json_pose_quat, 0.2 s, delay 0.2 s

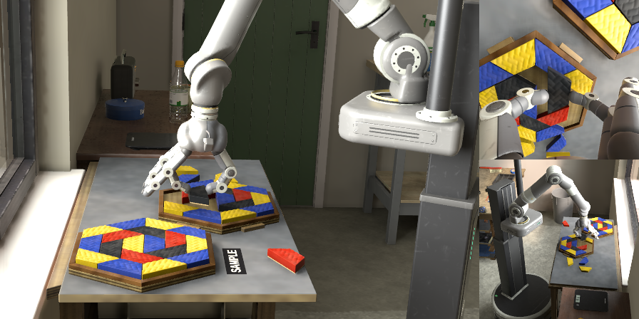R 430 339 913, 4 3 -100, 85 52 5, 33, tips 0 -30 158, 30 117 164, 0 27 160, -30 113 166. Base. Camera -270 1809 1465, 36 -89 -28, -92 -39 5
{"arm": {"position": [0.430, 0.339, 0.913], "rotation": [0.012, 0.490, 0.871, 0.023], "gripper": 0.033, "thumb": [0.000, -0.030, 0.158], "index": [0.030, 0.117, 0.164], "middle": [0.000, 0.027, 0.160], "ring": [-0.030, 0.113, 0.166]}, "base": [0.000, 0.000, 0.000]}

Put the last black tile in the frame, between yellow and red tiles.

{"arm": {"position": [0.454, 0.316, 0.907], "rotation": [0.016, 0.509, 0.860, 0.020], "gripper": 0.030, "thumb": [0.000, -0.028, 0.157], "index": [0.030, 0.118, 0.163], "middle": [0.000, 0.024, 0.159]}}
